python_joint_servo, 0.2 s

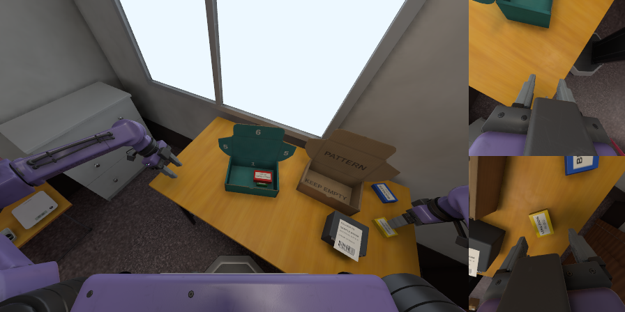R joints 137 126 51 100 -75 -119 16, 287 -626 852, 0 0 -100, 10 -100 0, 84. L joints 103 68 68 108 -43 -80 -43, 466 235 931, -5 -42 -91, -99 14 -1, 45. Torso joints 746. Base. Head 0 52. Camera 125 0 1456, 62 0 -79, 0 -100 0
right.servo_j([2.398, 2.206, 0.894, 1.738, -1.309, -2.073, 0.276])
right.gripper.move(0.084)
left.servo_j([1.797, 1.193, 1.192, 1.887, -0.748, -1.389, -0.757])
left.gripper.move(0.045)
torso.move(0.746)
base.move(0.000, 0.000, 0.000)
head.move(0.002, 0.906)

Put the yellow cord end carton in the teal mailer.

right.servo_j([2.417, 2.221, 0.842, 1.737, -1.359, -2.026, 0.215])
right.gripper.move(0.081)
